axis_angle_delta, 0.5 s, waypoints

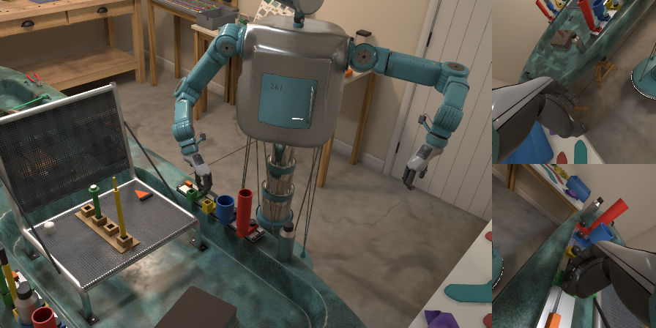R 326 -255 32, 0 0 -100, 66 75 0, 20, tips 15 28 124, 24 63 125, 6 64 125. L 364 459 246, -24 20 -95, -73 61 31, 40, tips 15 -19 124, 24 -74 125, 6 -74 126. Base. Camera 1652 123 1066, -82 -14 -55, -21 98 6

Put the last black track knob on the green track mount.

right position: 0.1 0.0 0.0; rotation: 0.01 0.01 1.00 36.2; gripper: 2.5; thumb: 0.0 -0.2 0.0; index: 0.0 0.3 0.0; middle: 0.0 0.2 0.0
left position: 0.0 0.0 0.0; gripper: 4.0; thumb: 0.0 -0.1 0.0; index: 0.0 0.0 0.0; middle: 0.0 0.1 0.0
base: 0.0 0.0 0.0
